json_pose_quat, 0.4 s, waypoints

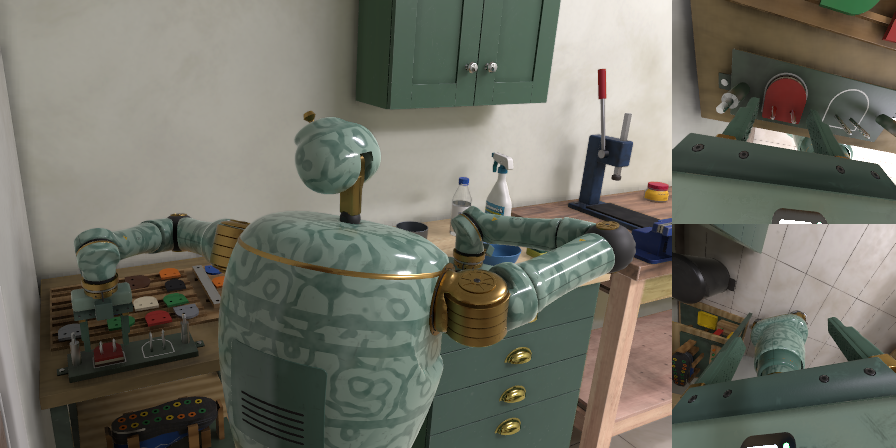R 432 -129 936, 0 0 -100, 0 -100 0, 110. L -58 480 916, 2 5 -100, 81 -58 -1, 64. Base. Camera -772 -454 1564, 83 46 -33, 49 -87 2
{"right": {"position": [0.432, -0.129, 0.936], "rotation": [0.000, 1.000, 0.000, 0.000], "gripper": 0.110}, "left": {"position": [-0.058, 0.480, 0.916], "rotation": [0.015, -0.889, -0.458, -0.021], "gripper": 0.064}, "base": [0.000, 0.000, 0.000]}

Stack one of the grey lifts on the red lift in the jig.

{"right": {"position": [0.433, -0.129, 0.936]}, "left": {"position": [-0.051, 0.520, 0.963], "rotation": [0.010, -0.889, -0.458, -0.016], "gripper": 0.068}}
